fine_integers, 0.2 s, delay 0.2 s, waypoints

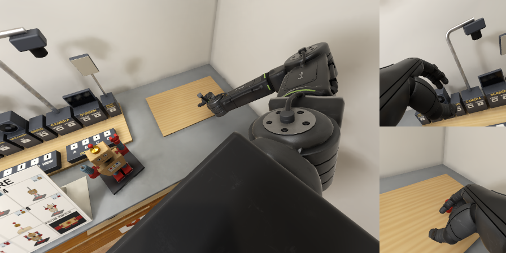R 451 -457 932, 56 19 -80, 32 -95 0, 20, tips 13 17 105, 13 62 106, 5 37 62, -9 33 56, -18 33 50. L 581 200 1214, 38 -34 -86, -92 0 -40, 35, tips 13 -15 104, 20 -63 105, 5 -63 106, -8 -33 55, -18 -33 50. Base. Head -43 57. Camera 104 -48 1530, 39 -37 -84, -68 -73 0
45099,-45694,93182,-28494,-4733,-9358,1954,1263,1724,10495,1296,6212,10582,527,3662,6234,-851,3328,5556,-1817,3274,4999,58097,19997,121382,-20329,21890,-8132,3533,1263,-1489,10423,2036,-6285,10506,539,-6279,10552,-843,-3330,5479,-1803,-3268,4976,0,0,0,-7533,9998

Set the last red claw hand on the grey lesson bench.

45562,-54363,91032,-29635,-929,-9911,1943,1278,1712,10495,1292,6217,10580,526,3663,6242,-853,3333,5552,-1799,3269,5007,58139,20010,121356,-20329,21890,-8129,3638,1276,-1446,10424,2036,-6269,10503,542,-6274,10555,-852,-3337,5402,-1736,-3262,4883,-1,1,-1,-7492,9981
